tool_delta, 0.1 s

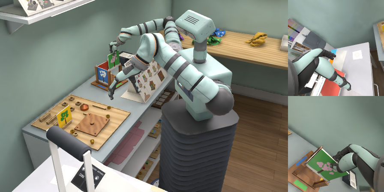R -212 781 1705, -9 99 4, -78 -10 62, 0, tips 12 32 104, 20 43 106, 5 43 105. L -68 524 811, 0 100 0, 95 0 33, 81, tips 13 10 103, 18 -89 104, 3 -90 105. Base. Camera 1036, 0 55 83, 100 0 0

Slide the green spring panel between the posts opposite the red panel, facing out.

R500499506t502512496i498494498m499494497 L500500500 B500500500
